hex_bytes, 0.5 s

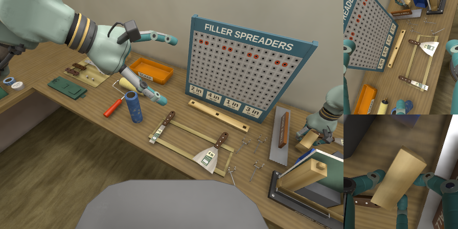R 593 640 372, 6 100 -7, -64 9 76, 43, tips 0 -35 147, 22 16 145, -21 16 145. L -39 249 321, 71 67 22, 20 10 -97, 142, tips 0 82 147, 71 -41 147, -71 -41 147. Base. Head 0 51. Camera 689, 0 79 62, 100 0 0

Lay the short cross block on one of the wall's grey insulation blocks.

82F8124C37E6791454CCF800800800800800800800800800800800800800800800000800800800800800800800800800800800800800800
